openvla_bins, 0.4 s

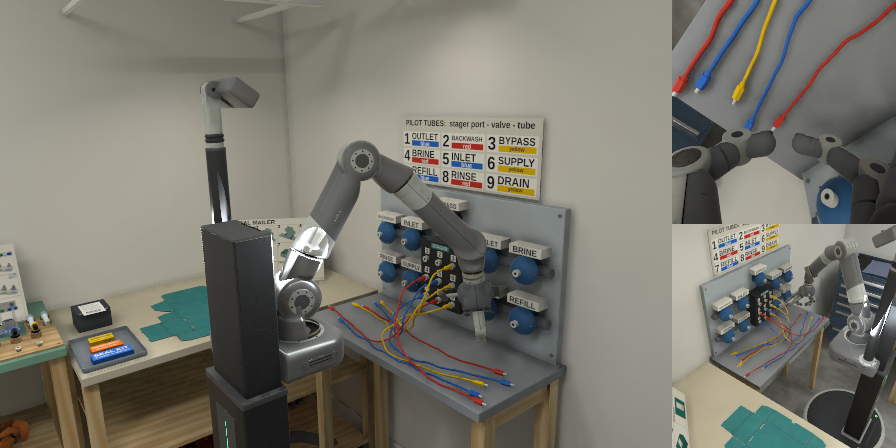R 420 323 1551, 18 94 27, 17 -31 94, 15, tips 0 -21 158, 30 125 157, 0 18 160, -30 125 157. Base. Camera 810, -4 -97 -23

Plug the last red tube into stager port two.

130 136 124 125 133 129 25 128 128 128 128 128 128 128 128 128 128 128 128 128 128 128
